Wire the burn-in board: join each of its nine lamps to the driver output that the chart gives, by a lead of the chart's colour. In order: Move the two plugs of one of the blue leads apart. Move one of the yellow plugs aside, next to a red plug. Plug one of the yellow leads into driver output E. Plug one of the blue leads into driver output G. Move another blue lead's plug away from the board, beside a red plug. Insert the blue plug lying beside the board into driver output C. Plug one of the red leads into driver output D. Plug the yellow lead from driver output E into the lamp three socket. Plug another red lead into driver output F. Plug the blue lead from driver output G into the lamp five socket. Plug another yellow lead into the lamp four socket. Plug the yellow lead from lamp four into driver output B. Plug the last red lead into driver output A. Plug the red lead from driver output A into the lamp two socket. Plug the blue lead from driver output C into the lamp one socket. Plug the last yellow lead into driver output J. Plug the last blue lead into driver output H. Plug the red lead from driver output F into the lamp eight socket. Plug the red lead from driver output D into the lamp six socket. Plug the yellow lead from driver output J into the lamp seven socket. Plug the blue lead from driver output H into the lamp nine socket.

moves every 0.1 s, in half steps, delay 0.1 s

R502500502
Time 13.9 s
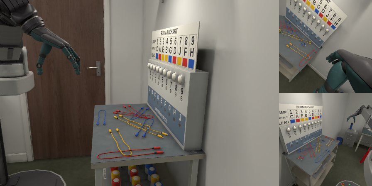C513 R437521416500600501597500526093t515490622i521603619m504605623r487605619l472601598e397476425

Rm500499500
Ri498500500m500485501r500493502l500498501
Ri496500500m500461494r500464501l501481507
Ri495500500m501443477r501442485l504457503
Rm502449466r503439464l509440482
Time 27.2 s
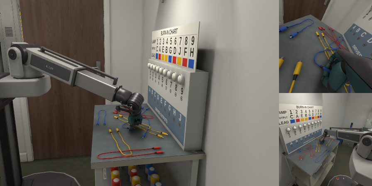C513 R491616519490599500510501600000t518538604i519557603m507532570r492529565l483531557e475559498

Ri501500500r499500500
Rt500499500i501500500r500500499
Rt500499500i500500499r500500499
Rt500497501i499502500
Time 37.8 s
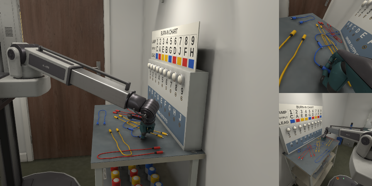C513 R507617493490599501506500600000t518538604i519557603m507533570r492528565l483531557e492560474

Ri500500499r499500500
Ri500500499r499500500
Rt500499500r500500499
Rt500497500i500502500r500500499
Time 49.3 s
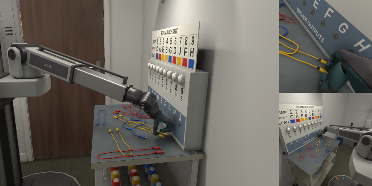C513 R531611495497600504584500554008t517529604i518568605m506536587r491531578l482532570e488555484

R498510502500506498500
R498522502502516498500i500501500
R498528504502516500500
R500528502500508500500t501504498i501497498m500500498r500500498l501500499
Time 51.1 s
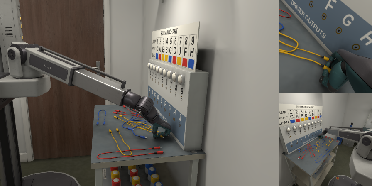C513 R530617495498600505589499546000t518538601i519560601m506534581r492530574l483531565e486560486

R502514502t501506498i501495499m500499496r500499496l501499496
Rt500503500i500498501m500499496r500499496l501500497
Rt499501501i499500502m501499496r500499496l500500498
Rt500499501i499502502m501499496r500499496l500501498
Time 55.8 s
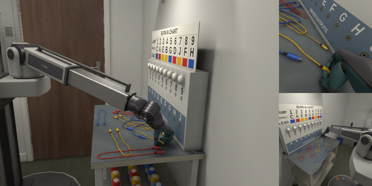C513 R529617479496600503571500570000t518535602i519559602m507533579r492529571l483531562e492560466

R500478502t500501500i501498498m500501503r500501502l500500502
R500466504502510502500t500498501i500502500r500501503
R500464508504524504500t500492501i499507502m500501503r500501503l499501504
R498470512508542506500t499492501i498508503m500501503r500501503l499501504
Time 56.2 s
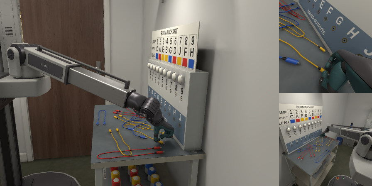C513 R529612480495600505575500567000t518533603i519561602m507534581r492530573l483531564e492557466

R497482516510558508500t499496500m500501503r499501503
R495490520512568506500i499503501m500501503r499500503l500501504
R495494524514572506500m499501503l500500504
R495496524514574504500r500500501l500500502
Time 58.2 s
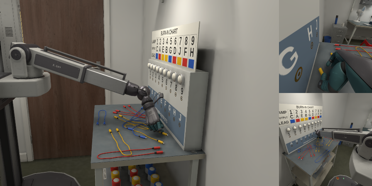C513 R535610503551586504490511401010t517528603i517568605m506536587r491531578l481532570e484558530

R512506504
hold
hold
hold
R498508496
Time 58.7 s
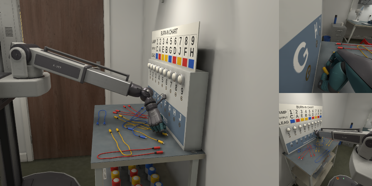C513 R537612504551586504489511401010t517528603i517568605m506536587r491531578l481532570e488560531

R496520494
R496528496
R498528498
R500524500
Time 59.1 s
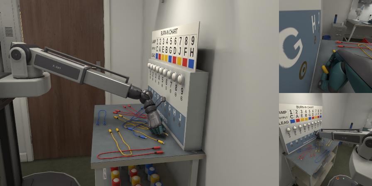C513 R537616503551586504489511401010t517528603i517568605m506536587r491531578l481532570e488563530

R500522502
R502518502t500501500i499501502
R502514502t501504499i500498501m500499498r500500498l501500499
Rt501508497i500494499m500498496r501499496l502499496
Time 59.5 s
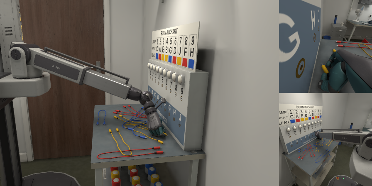C513 R537617502551586503489510401008t517528603i519566603m506536587r491531578l481532570e488565530

Rt501510497i501492498m500498496r501499496
Rt501512496i501489496m500498496r500499496l502500496
Ri502491497m500498496r500499496l502500496
Ri501494498m500499496r501499496l501500496
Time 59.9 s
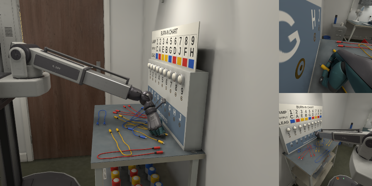C513 R536617502550587503489510401000t518537602i519559601m506534582r491530575l483531565e488564530

Rt500509497i501493498m501499496r501499496l501499496
Rt500507498i500495499m501499496r501499496l500499496
Rt500504499i500497500m500499496r501499496
Rt500501500i500499501m500499496r501499496l500500498
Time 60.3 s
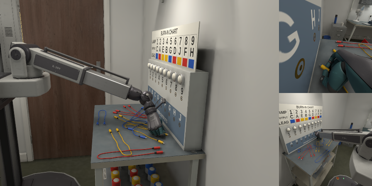C513 R536617502550586503489510401000t518538602i519559602m507532577r491530572l484530560e488564530

Ri500500501m500500496r500499496l500501499
Rt499500501m500501498r500499496l500501501
Rt499502499i500497499m500501500r500500497
Rt500505498i501494498r500500497l500500501
Rm500500499r500500496l500500499
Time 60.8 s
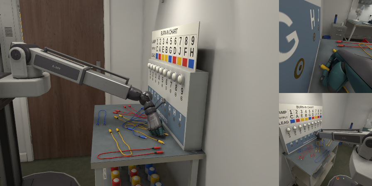C513 R536617502551586503489510401000t518538602i519560602m507533573r491529569l484531559e488565530

Rm500500498
Rm500500497r500500496l500500499
hold
R502502500500500500500t500506497r500500496
R500498502t500507496i501493497
R500494504t500508496i501491496
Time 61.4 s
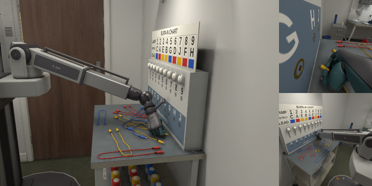C513 R536617502550586503489510401000t519538602i519559603m507533570r491529565l483531557e488564530

R496484504t500510496l501500500
R490474500t500507497i501494498m500500499
R490478498t501505498i501497499
Rr500500498
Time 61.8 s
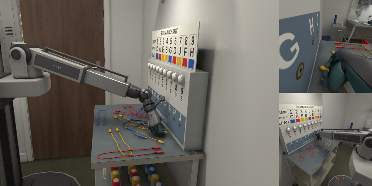C513 R535613502551586503489510401000t517538603i519558603m507533570r492529565l483531556e486561530

hold
Rl500500501
hold
R494494502t501507496i500495498m500500501l500500502
R480482505498500498500t502508495i501493497
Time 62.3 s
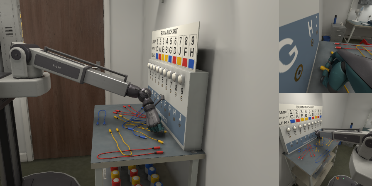C513 R535612502551586503489510401000t517538604i520558603m507533570r492529564l483531556e486560530

R469472519494496498500l501500501
R465466545488490498500t501510494i501493496
R468466569486486498500t501510494i501493496m500500499
R471466585488484496500t501511493i501492495
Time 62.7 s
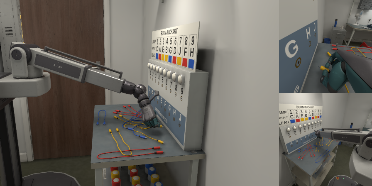C513 R528606509552586501494505400000t517538604i519558603m507533571r492529564l483531556e478557535

R473468593492482496500t502513492i502490494
R473468597498480496500t503515491i502489493
R475468597500480496500t503517489i502487492
R479468595502480496500t504518487i503485490
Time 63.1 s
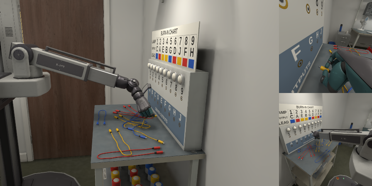C513 R522599529554584504507500400000t517539604i520558604m507533570r492529564l483531556e468552550

R489472588502480498500t504519485i503484488
R506476576502484498500t504519485
R522482557502490498500t503518486i503485489
R533492535502494498500t503517488i503486491
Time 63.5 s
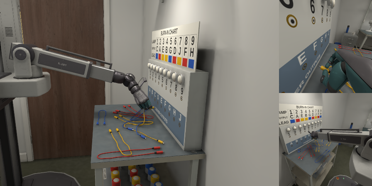C513 R521593546555583511519500402000t518539604i519558603m507533570r492529564l483531556e461547562

R533498515t502512491i502491494r500500498l500500499
R518500503t502510493i501493496
R506500500l501500500
Rl501500501
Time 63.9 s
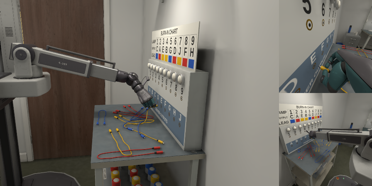C513 R526592550555582512521500402000t518539604i520558604m507533570r492529563l483531555e466546566

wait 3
R500502498
hold
R502500498
hold
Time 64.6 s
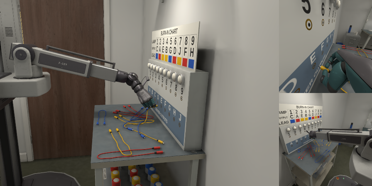C513 R526592550555582512521500402000t518539604i520558604m507533570r492529563l483531555e466547565

hold
hold
hold
R504502502498498510500
R510502504495498518500
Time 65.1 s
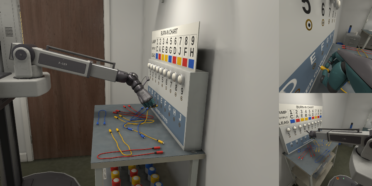C513 R526592550555582512521500402000t518539604i520558604m507533570r492529563l483531555e466547565

R514500504495498522500
R512500504495498522500
hold
hold
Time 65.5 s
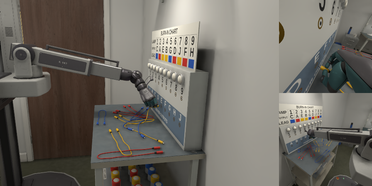C513 R527593550543590510522500403000t518539604i520558604m507533570r492529563l483531555e473544567

hold
R502500500
Rt502511492i501493497
hold
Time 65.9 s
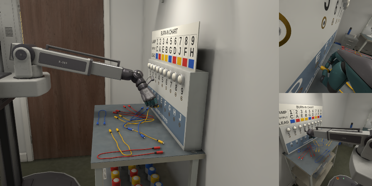C513 R528593550541591509523500403000t518539604i520558604m507533570r492529563l483531555e473543567

R502500500
R506502500
R508502500
R508500500
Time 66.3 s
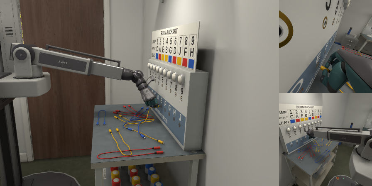C513 R528593551541591509523500403000t518539604i520558604m507533570r492529563l483531555e474544567

R506500500
R506500500
R506500500
R506500500i501492495
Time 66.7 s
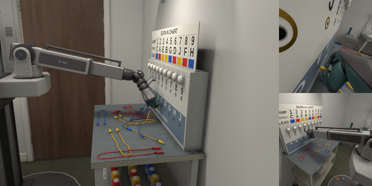C513 R529593551541591509523500403000t518539604i520559605m507533570r492529563l483531555e475544567

R506500502t502512491i501490494
Rt503514490i502488493l501500502
Rt503515488i503487491
R504500500t503517487i503485490
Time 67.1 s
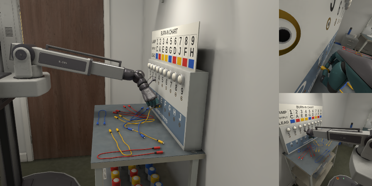C513 R530593551541591509523500403000t518539604i519559605m507533570r492529563l483531556e476544567

Rt504519485i504483488l500500501
Rt504521483i505482486
Rt504520484
R504500502t504521483i505481485
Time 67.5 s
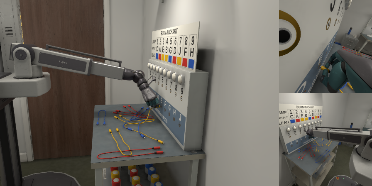C513 R530593551541591509523500403000t518539603i519559605m507533570r492529564l483531556e476544567

R506498502t504522483
R510496504
R510496504i505480485
R512498506
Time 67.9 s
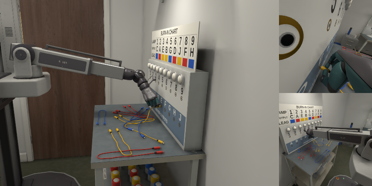C513 R530592551541591509522500403000t518539604i519559605m507533570r492529564l483531556e476543568

R514502506
R514502504
R514504504
R514504506
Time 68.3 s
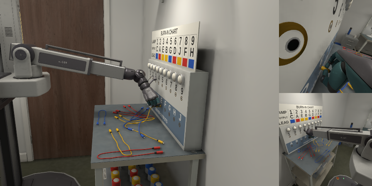C513 R531592551541591509522500402000t517539604i519559605m507533570r492529564l483531556e477543568

hold
hold
hold
R504502502t504517487i504485489r500500499
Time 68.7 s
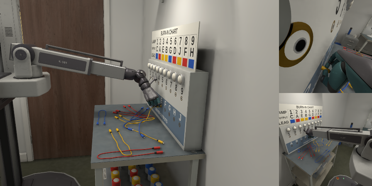C513 R532592551542590509522500403000t517539604i519559605m507533570r492529564l483531556e478543568

R500502502t501506496i501494497
Rt500499500i500501500r499500500l500500499
R502502502500500502500r499500500l500500499
Ri500502501r500500499l500500501
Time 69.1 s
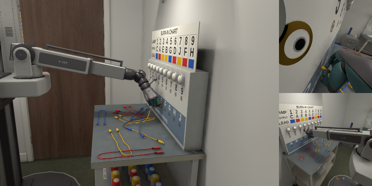C513 R532592552541591509522500403000t518539604i519559604m507533570r492528564l482531556e478543568

Rt500498500r501500500l500500501
R500502500t500496501i500503501
Rt500493501i499507501m500500505r500500503l500500502
Rt500492502i498508501m500501510r499501506l500500508
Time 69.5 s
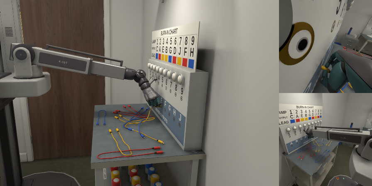C513 R532592552541591509522500403000t518536604i519562605m507533570r493529564l482531556e478543568

Rt500494501i499505500m499501511r499501509l501500510
R500498498t500497499i500500499m499503510r499502510l500501506
R492484492m500501504
R479466485500504498500m500501503l500501502
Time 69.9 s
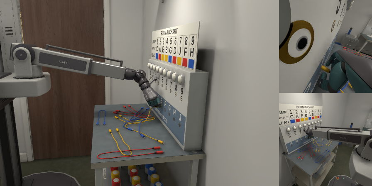C513 R532592552541591509522500403007t518529605i518568605m506534582r491530575l482531565e478543568

R463462465500514496500m500501503r500501502l500501506
R452472442502526496500
R445492420502538494500
R443514408502546494500m500501502
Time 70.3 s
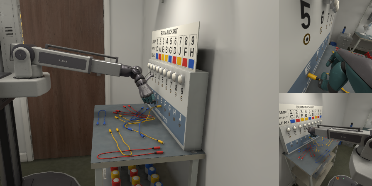C513 R523585542544589505509501400007t518529604i518567605m506535585r491531578l482532570e472538564

R443532402502550494500
R447544404502554494500
R451550404500558494500
R457552403500562496500
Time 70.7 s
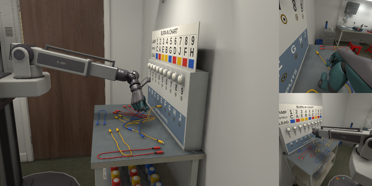C513 R511592522548587489473503404007t518529604i518567605m507536587r491531578l482532570e467542554

R471548407500568500500
R487542412502572506500
R504542428502568510500
R514546444504560512500
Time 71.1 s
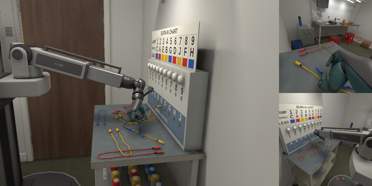C513 R505601502537587469431503428008t518529604i518567605m506536587r491531578l482532570e477551542

R513548466504542510500
R507548484502522506500
R504532496
R502514498
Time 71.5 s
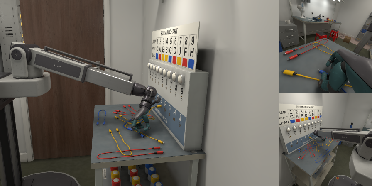C513 R507611495523590463415500448008t518529604i518567605m506536587r491531578l482532570e493559533

hold
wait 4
R502500502
hold
hold
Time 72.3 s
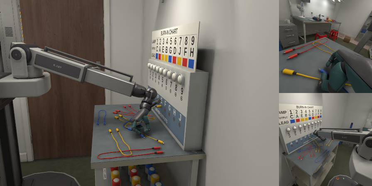C513 R507612495523590463415500448008t518529604i518567605m506536587r491531578l482532570e493561533

hold
R500504500
R496514502
R496522502
R498526502t500503499i500497499m500500499r500500499l501500500
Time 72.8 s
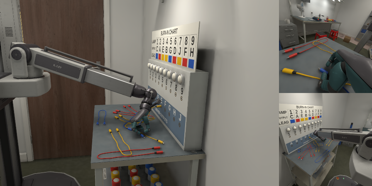C513 R506613496523590463415500448008t518529604i518567605m506536587r491531578l482532570e493562533

R500524502t500502500i500498500m500501500l500501501
R500516502i500498499l500501500
R500512500t500507498i501494498m500499497r500499497l501500498
Rt501514494i503487494m500498496r500499496l501499496
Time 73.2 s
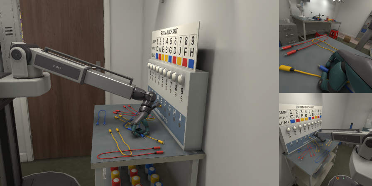C513 R506617496523590462415500448006t518530604i518565604m507536587r491532578l482532570e493565533

Rt501521490i503482490m500498496r500499496l502499496
Ri502487492m500498496r500499496l502499496
R498510498t500514495i500493497m500498496r500499496l502500496
R498510498500500502500t499510497i499496499m500499496r500499496l501499496
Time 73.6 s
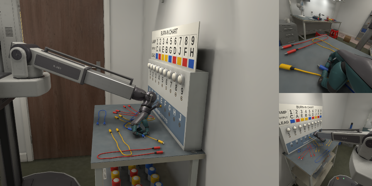C513 R506617496524590463415500447000t519535602i521556600m507534582r492530574l483531565e493565533

R498512496t499505500i499500502m500499496r500499496l501499496
Rt498501501i499503503m500499496r500499496l500499496
Rm500500497r500500496l500501500
Rm500501502r500501500l500501504
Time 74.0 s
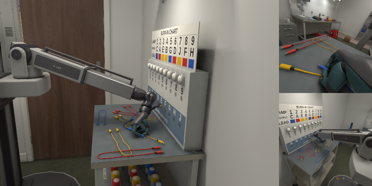C513 R506617496523590463415500447000t520537602i519558602m507533577r492529570l484530560e493566533

Rm500502506r500501504l500501507
Rm500502507r500501505l499501507
hold
Rt498502501i500499501m500501503r499500502l500501504
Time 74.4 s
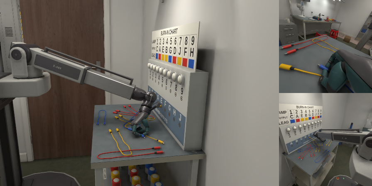C513 R506617496523590463415500447000t520537602i519558602m507534581r492530573l483531565e493566533

Rt498505499i500497499m499500500r500500499l501500501
Rt498508498i501494498m500499496r500499496l501500497
Rt498508497l502499496
Rm500499496r500499496l502500496
Rt498509497i501494497m500499496r500499496l501500496
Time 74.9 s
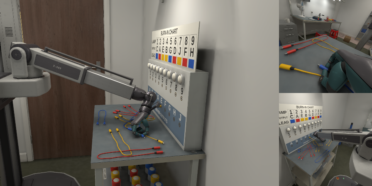C513 R506617496523590463415500447000t520537603i519558602m507534580r492530572l483531564e493566533

Rm500499496r500499496l501500496
Rm500499496r500499496l500500497
Rm500499496r500499496l500500497
R502500498t499510496i502492497m500499496r500500496
R500496498t499511495i502492496m500500496
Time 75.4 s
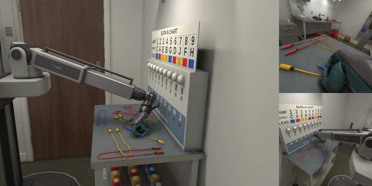C513 R506617496523590463415500447000t520537603i519558602m507533574r492528567l483531559e493566533

R498490496r500500497
R498480498i500492495m500500498r500500497
R500476500t500508496i499494497l501500499
R500484500t500505497i499496498
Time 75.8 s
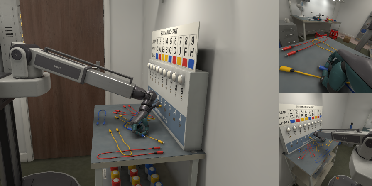C513 R506615496523590463415500448000t518538604i520557603m507533570r492528564l483531557e493563533

Rl501500500
Rr499501499
hold
R502494500500498500500t501508496i501494497m500500501l500500502
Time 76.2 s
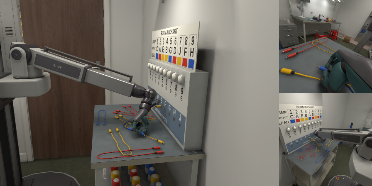C513 R506613496523590463415500447000t517537604i519558603m507532570r492528563l483531556e493561533

R504474504500492500500t501510495i501493496
R508460508498482498500
R514462512496470496500i502492496l501500501
R521470515494458496500m500500499l501500500
